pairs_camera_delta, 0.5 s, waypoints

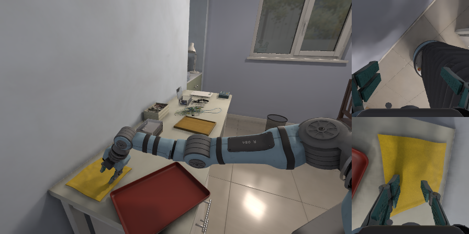R -274 230 662, -47 69 54, -78 -61 10, 46. L 327 499 -31, -1 91 42, -39 -39 83, 120. Camera 1277, 1 -91 -42

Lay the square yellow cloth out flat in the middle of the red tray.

R: position x=+17 y=+8 z=-6 rotation rx=-0.2 ry=+0.8 rz=-0.4 | L: position x=+0 y=+0 z=+0
